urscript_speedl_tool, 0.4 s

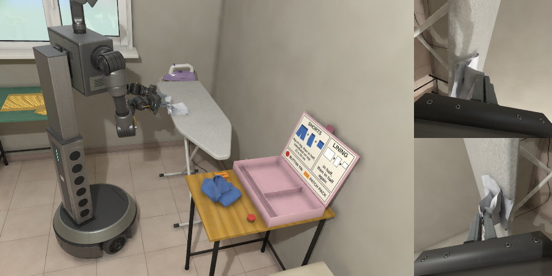R -186 901 1837, 77 24 59, -24 97 -7, 8. L -214 896 1939, 95 26 19, 25 -97 8, 2. Base. Camera 1049, 5 53 85, 100 -9 0

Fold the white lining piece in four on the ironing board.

speedl(in_tool([-0.010, -0.085, -0.022, 0.00, 0.00, 0.00]), a=5) # right
rq_move(242) # right
speedl(in_tool([-0.003, 0.085, -0.022, 0.00, 0.00, 0.00]), a=5) # left
rq_move(255) # left
set_base([0.000, 0.000, 0.000])
